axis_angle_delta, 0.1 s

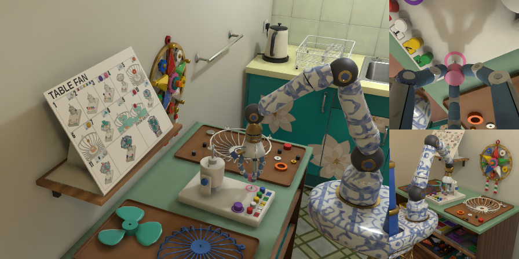R 440 124 90, -8 6 -99, 47 -88 -9, 27, tips 0 -21 146, 19 11 146, -18 11 146. Base. Camera 114 1444 1007, 35 -81 -47, -91 -41 2

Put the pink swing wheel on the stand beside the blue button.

position: 0.0 0.0 -1.1; rotation: 0.26 -0.59 0.77 0.6; gripper: 1.2; thumb: 0.0 1.0 -0.4; index: -1.3 -0.8 -0.6; middle: 1.3 -0.8 -0.6
base: 0.0 0.0 0.0
